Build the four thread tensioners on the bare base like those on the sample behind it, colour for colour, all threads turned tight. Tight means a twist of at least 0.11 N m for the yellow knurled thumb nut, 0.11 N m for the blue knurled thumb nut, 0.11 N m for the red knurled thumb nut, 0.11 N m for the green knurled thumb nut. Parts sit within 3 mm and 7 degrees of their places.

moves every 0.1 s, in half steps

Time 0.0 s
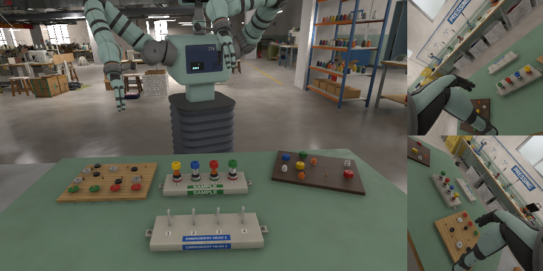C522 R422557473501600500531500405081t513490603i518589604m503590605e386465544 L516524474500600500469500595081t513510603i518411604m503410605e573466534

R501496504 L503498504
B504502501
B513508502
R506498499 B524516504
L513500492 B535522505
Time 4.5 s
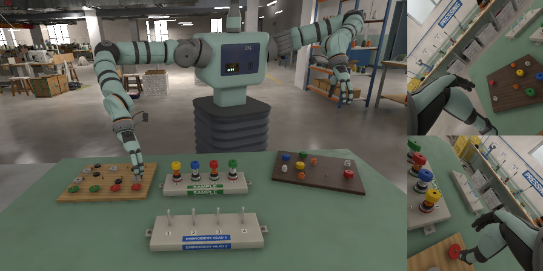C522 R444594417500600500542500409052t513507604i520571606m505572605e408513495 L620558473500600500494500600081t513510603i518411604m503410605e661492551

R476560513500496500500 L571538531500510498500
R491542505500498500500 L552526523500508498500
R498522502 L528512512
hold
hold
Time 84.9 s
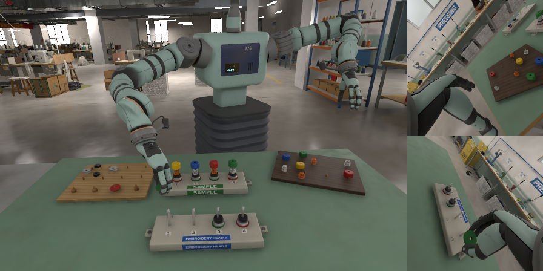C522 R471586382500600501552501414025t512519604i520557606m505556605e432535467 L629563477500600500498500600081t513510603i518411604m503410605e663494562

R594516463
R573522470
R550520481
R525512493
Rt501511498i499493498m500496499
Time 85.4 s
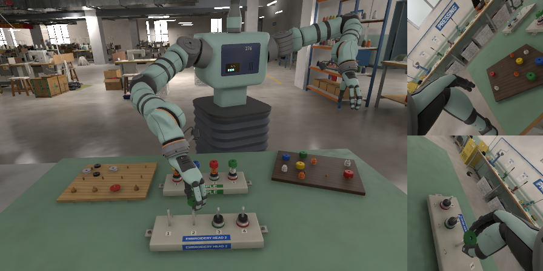C522 R491592373500600501552501414025t512519604i520557606m505556605e447540458 L629563477500600500499500600081t513510603i518411604m503410605e663494562

Rt501509498i499494498m500497499
hold
Ri499494499
hold
R498498500
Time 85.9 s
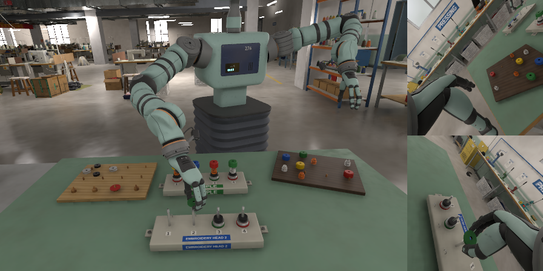C522 R491592373500600500552500414026t512518604i520557606m505557605e447540459 L629563477500600500498500600081t513510603i518411604m503410605e663494562

hold
hold
hold
R496500501
R496504499
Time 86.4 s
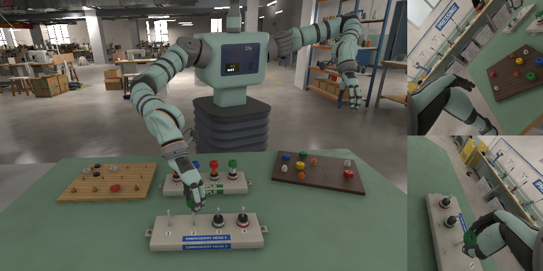C522 R490592373500600500551500414026t512518604i520557606m505557605e447540458 L629563477500600500498500600081t513510603i518411604m503410605e663494562

R498506500
R500506502
R498506502
R498506502
R500504502
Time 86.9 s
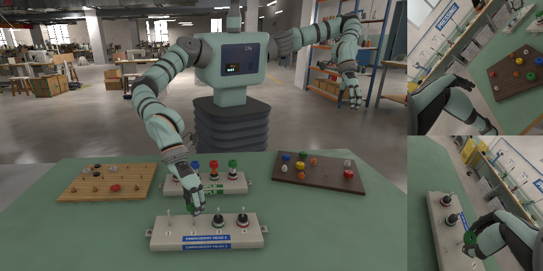C522 R490595373500600500551500414026t512518604i520557606m505557605e448541458 L629563477500600500499500600081t513510603i518411604m503410605e663494562

R500506502
R498514502
R498522502
R501528504
R501532504
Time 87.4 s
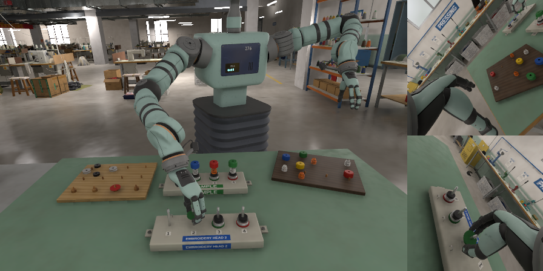C522 R490601373500600500551500414026t512518604i520557606m505557605e450544459 L629563477500600500498500600081t513510603i518411604m503410605e663494562

R498528502
R500520502
R500508502
hold
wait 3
Rt501505499i500497499m500498499
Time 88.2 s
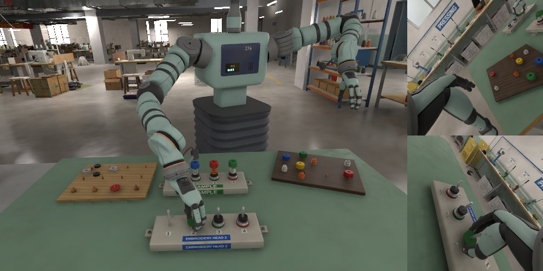C522 R490605373500600500551500414026t512518604i520557606m505557605e452546459 L629563477500600500498500600081t513510603i518411604m503410605e663494562

R500494502t501500500i500499500m500499500
R500492502t500499500i500501500m500501500
R498488502t500499500i500502500m500502500
R498478502t500498500i500503500m500503500
R501466504t500497500i500503500m500503500
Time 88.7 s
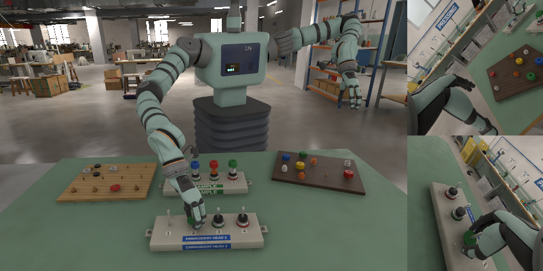C522 R490603372500600500551500414030t513516604i520559606m505559605e451545459 L629563477500600500499500600081t513510603i518411604m503410605e663494562

R501454504t500492500i500510500m500509500
R497448504m500509500e481472496
R480436515t500496500m500507500
R462430529500498500500
R438450549500496500500
